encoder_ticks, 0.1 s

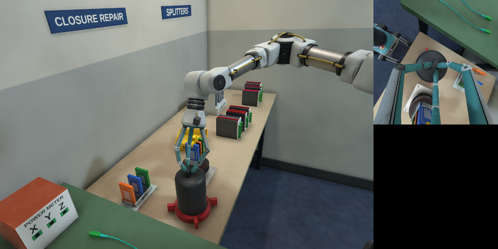R joints 101 39 -103 106 107 -59 62, 579 -21 185, -2 42 -91, 100 -1 -2, 12, tips 0 -17 198, 9 4 198, -8 5 198. Torso joints 355. Base. Camera 298 510 669, 41 -79 -46, -90 -43 -6
3198,2490,876,3252,3267,1377,2755,12,0,-17,198,9,4,198,-8,5,198,355,0,0,2048

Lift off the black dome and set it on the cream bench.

3192,2490,870,3253,3259,1385,2756,11,0,-18,199,10,5,198,-10,5,198,355,0,0,2048
